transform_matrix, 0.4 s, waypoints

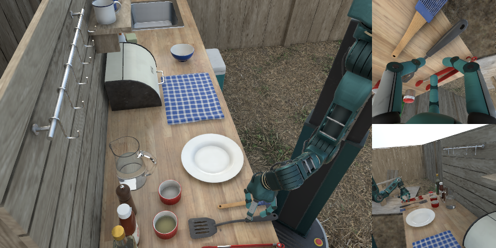R 396 -107 76, 24 2 -97, 48 87 13, 43, tips 0 -30 152, 26 15 152, -26 15 152. Camera 932 1 996, -57 -43 -70, -59 80 -1
matrix: -0.844 0.477 0.245 0.396 0.496 0.868 0.015 -0.107 -0.205 0.134 -0.969 0.076; gripper: 0.043; thumb: 0.000 -0.030 0.152; index: 0.026 0.015 0.152; middle: -0.026 0.015 0.152

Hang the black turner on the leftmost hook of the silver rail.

matrix: -0.778 0.624 0.068 0.399 0.627 0.779 0.022 -0.103 -0.040 0.060 -0.997 0.015; index: 0.026 0.015 0.153; middle: -0.025 0.015 0.153
